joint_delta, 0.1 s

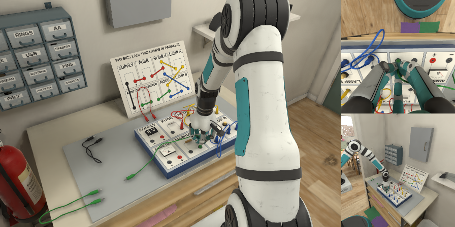R joints 27 36 110 0 34 -63, 505 -225 94, 0 0 -100, 80 59 0, 1, tips 0 -9 147, 9 -2 147, 5 7 146, -5 7 146, -8 -3 146. Torso joints 729. Base. Camera -35 255 811, 66 -41 -63, -52 -85 1

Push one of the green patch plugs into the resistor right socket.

R499511498500492501499t500514490i492504494m497499497r505497496l510507494 B500500500
